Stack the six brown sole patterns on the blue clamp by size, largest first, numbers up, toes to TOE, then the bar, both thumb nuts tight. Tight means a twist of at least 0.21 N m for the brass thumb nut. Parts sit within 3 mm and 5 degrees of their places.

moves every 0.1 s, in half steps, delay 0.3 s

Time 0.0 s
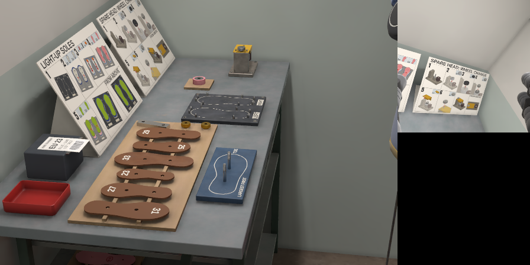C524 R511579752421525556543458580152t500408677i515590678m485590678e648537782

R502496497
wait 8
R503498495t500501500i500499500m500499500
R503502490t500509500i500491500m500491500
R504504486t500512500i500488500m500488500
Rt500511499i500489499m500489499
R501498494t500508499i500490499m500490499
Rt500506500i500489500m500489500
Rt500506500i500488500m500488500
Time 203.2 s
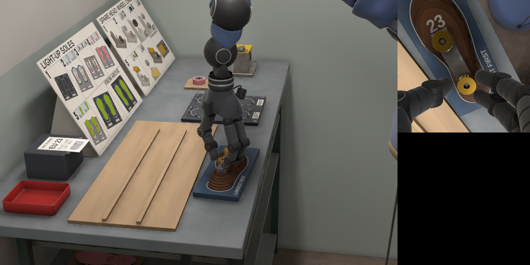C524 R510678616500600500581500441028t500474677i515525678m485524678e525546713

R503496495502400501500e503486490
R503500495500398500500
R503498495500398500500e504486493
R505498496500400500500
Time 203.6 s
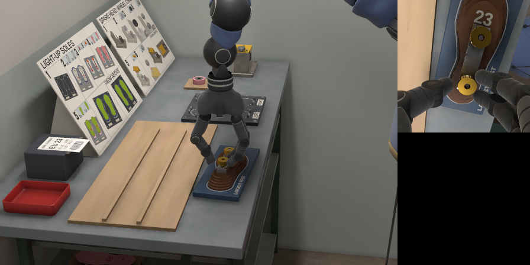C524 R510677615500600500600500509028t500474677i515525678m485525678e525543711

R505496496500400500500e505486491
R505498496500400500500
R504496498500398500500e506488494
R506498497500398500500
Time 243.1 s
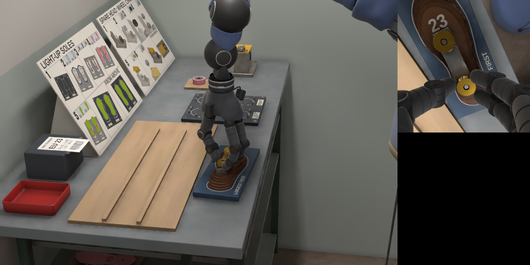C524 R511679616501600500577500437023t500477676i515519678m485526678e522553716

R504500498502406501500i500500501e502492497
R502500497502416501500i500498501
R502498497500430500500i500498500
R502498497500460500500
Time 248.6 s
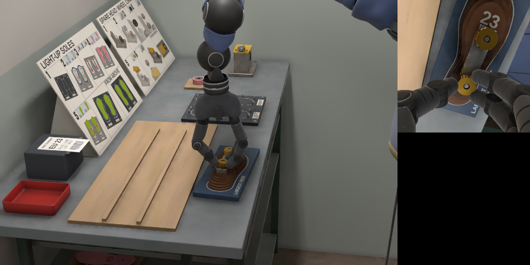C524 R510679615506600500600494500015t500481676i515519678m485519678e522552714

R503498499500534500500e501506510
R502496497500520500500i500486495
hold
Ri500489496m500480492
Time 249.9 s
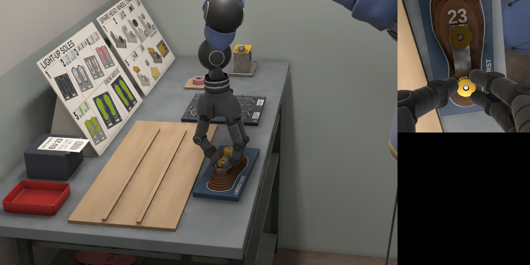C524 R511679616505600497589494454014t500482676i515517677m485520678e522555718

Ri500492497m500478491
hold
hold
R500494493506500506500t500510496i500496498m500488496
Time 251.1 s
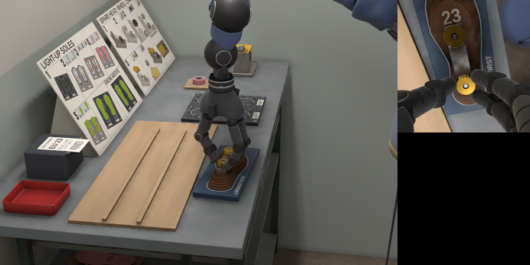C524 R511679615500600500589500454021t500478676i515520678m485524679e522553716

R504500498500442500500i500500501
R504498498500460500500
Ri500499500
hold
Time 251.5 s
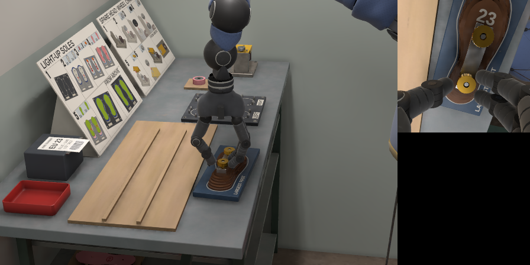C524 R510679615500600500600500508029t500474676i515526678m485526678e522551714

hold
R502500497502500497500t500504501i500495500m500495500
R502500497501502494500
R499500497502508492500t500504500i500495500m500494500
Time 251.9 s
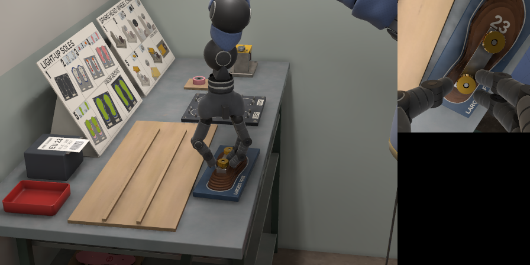C524 R510679615500600500598500520028t500474676i515525678m485525678e522550714

R498498499501518494500t500506500i500499500m500494500
R500498500499534497500m500494500
R502498501500548500500t500502500m500499500e503512515
R502498501500552500500t500507497i500492498m500493497
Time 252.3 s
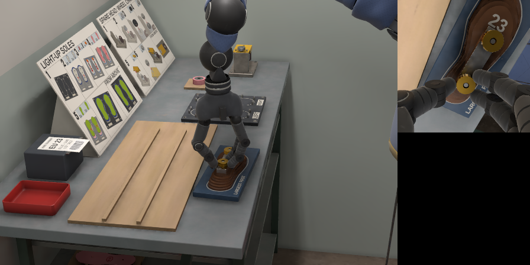C524 R510679614505600501599495516019t500478677i515521678m485520678e522551713

R503498499500550500500t500514493i500487495m500487494
R503498499500542500500t500515493
R503498499500532500500t500517493i500486495m500486495
R503496499500518500500t500518492i500485495
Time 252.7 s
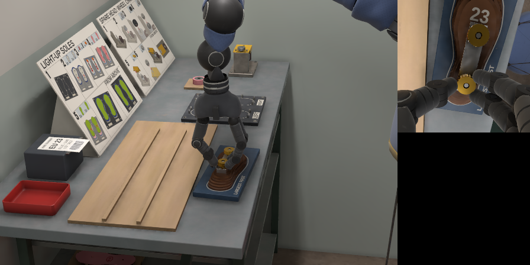C524 R510679615506600499598494479016t500481677i515521678m485518678e522554716

Rt500520491i500483494m500488496
hold
hold
R503496502500510500500e502498504
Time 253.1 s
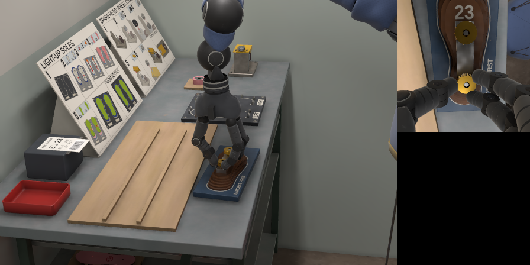C524 R510679615506600498594494465014t500481676i515520678m485514677e522555717

R505496503500520500500
R505496503502530501500
R505496503502536501500
R503496502500536500500
R504498500500530500500i500486494m500486494
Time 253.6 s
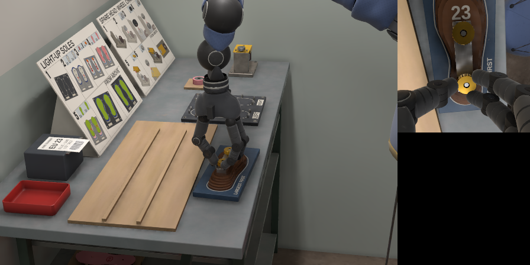C524 R510679615505600497590494457013t500481676i515519678m485515677e522555718

R503498499500518500500
hold
hold
R503496499500504500500
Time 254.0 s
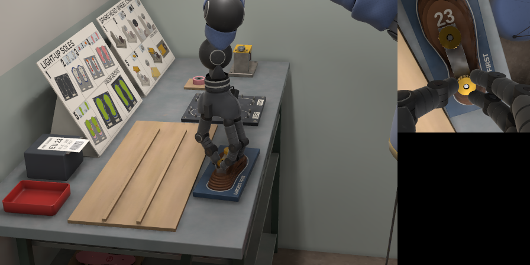C524 R510679616504600496579494439013t500482676i515517677m485517678e522557720

R503496499500510500500
R504496498502522501500i500488495m500483493e502498501
R504496498503532502500
R504496498505536503500
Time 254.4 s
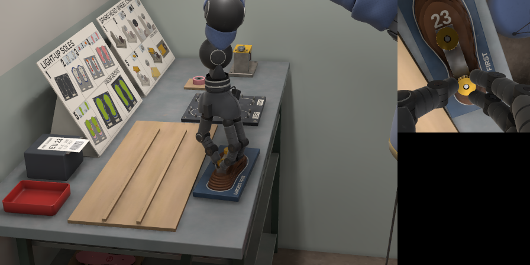C524 R511679616504600496576494436013t500482676i515517677m485517678e522557720

R504496498505532503500
R502496497503520502500
hold
hold
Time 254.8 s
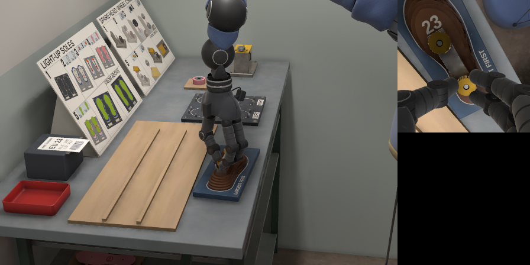C524 R511679616502600497564496423013t500482676i515517677m485518678e522556719

Rt500515494i500492497m500486495
Rt500505498i500497499m500495499
Rt500499500i500501500m500501500
Rt500498500i500502500m500502500
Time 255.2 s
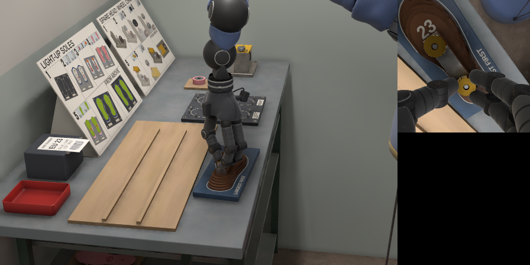C524 R511679616502600498557498418015t500481676i515517677m485519678e522556718

Rt500497500i500503500m500503500
Rt500497500i500504500m500504500
Rt500488500i500514500m500512500
Rt500481500i500520500m500519500
Ri500520500
Ri500510500
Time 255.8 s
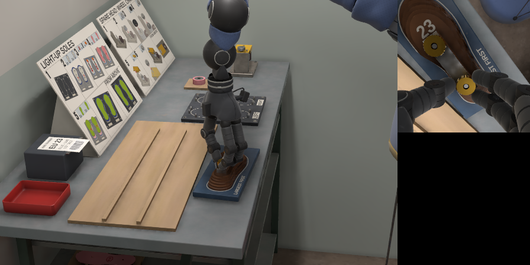C524 R511679616502600499557498418023t500476676i515522678m485523678e522556718

hold
Rm500501500
hold
hold
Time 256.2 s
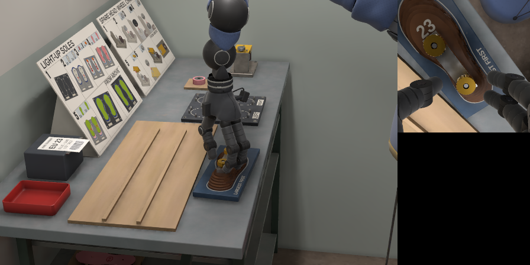C524 R511679616502600499557498418060t500458676i515541678m485541678e522556718

R503496499
R503490499
R504482498499500502500
R504466498499498502500
R503454499500496504500e518476513
R499444497498488511500e523468516
R496442495496482519500e527466521
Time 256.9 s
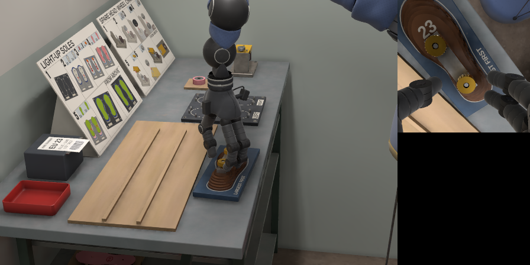C524 R511677616501600498557498418060t500458676i515541678m485541678e522555718

R492444493496476523500e528470523
R490448494496476523500e526474522
R488450493499476522500
R486450492499478522500
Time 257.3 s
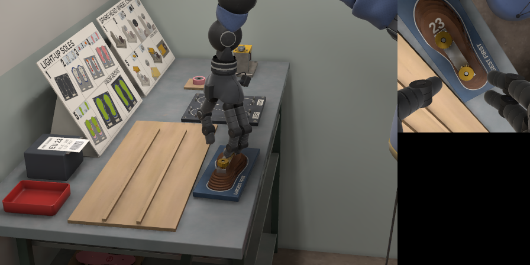C524 R510666615492600496565502424060t500458676i515541678m485541678e528547722

R488456493500480521500
R490462494500484516500
R491470495500490512500
R494478494500494507500
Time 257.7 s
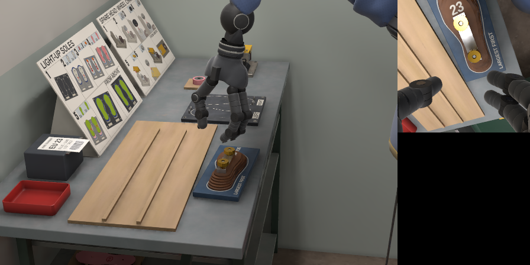C524 R506655614477597491575512436060t500458676i515541678m485541678e533542725

R498488496
hold
hold
hold
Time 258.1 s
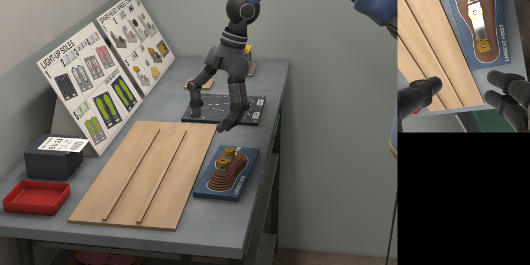C524 R504651613471595490579518441060t500458676i515541678m485541678e534540725

hold
hold
hold
hold
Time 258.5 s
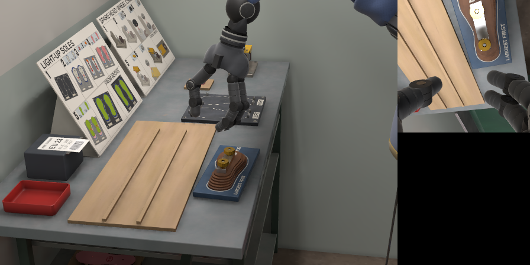C524 R504650613471595490579518441060t500458676i515541678m485541678e535540725

hold
hold
hold
hold
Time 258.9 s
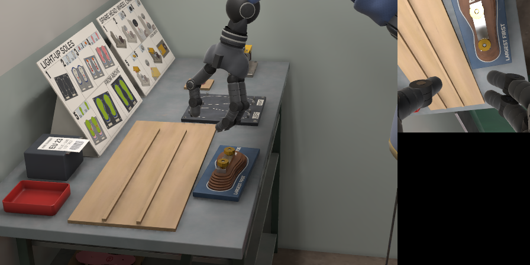C524 R504650613471595490579518441060t500458676i515541678m485541678e535540725

done
